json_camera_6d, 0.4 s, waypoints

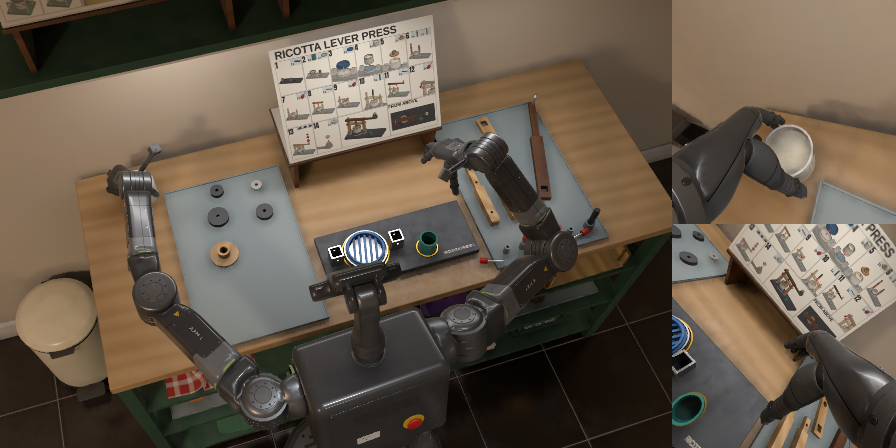R 259 -122 1856, -1 52 86, -57 -71 42, 96, tips 15 -12 123, 21 106 124, 4 106 125, -13 107 122, -28 104 102. L -524 -104 1983, 16 23 96, 86 44 -25, 96, tips 15 11 123, 24 -104 125, 6 -104 126, -10 -41 66, -21 -39 59. Base. Camera 1708, 1 -51 -86
{"right": {"position": [0.259, -0.122, 1.856], "rotation": [-0.821, 0.482, -0.306, -0.571, -0.706, 0.418], "gripper": 0.096, "thumb": [0.015, -0.012, 0.123], "index": [0.021, 0.106, 0.124], "middle": [0.004, 0.106, 0.125], "ring": [-0.013, 0.107, 0.122], "little": [-0.028, 0.104, 0.102]}, "left": {"position": [-0.524, -0.104, 1.983], "rotation": [0.476, -0.870, 0.128, 0.864, 0.435, -0.251], "gripper": 0.096, "thumb": [0.015, 0.011, 0.123], "index": [0.024, -0.104, 0.125], "middle": [0.006, -0.104, 0.126], "ring": [-0.010, -0.041, 0.066], "little": [-0.021, -0.039, 0.059]}, "base": [0.000, 0.000, 0.000]}

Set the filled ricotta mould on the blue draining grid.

{"right": {"position": [0.259, -0.122, 1.857], "rotation": [-0.819, 0.489, -0.301, -0.574, -0.709, 0.411], "gripper": 0.096, "thumb": [0.015, -0.012, 0.123], "index": [0.021, 0.106, 0.124], "middle": [0.004, 0.106, 0.125], "ring": [-0.013, 0.107, 0.122], "little": [-0.028, 0.104, 0.102]}, "left": {"position": [-0.524, -0.104, 1.983], "rotation": [0.474, -0.869, 0.137, 0.865, 0.431, -0.258], "gripper": 0.078, "thumb": [0.015, -0.003, 0.124], "index": [0.024, -0.092, 0.125], "middle": [0.007, -0.095, 0.125], "ring": [-0.010, -0.041, 0.066], "little": [-0.021, -0.039, 0.058]}, "base": [0.000, 0.000, 0.000]}
